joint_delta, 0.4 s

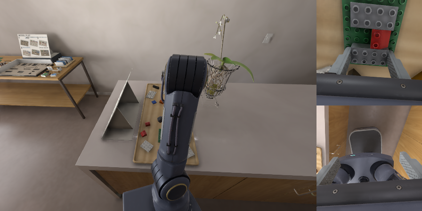R joints -41 18 1 60 -17 115 36, 367 -81 445, 0 0 -100, 0 -100 0, 110. L joints 5 10 -61 127 1 31 97, 185 459 30, 0 -1 -100, 30 95 -1, 62. Torso joints 580. Base. Head 76 44. Camera -10 77 678, 17 70 -69, 97 -24 0

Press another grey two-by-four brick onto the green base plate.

R499501500496500503500500 L465498467504499502503515 B500500500
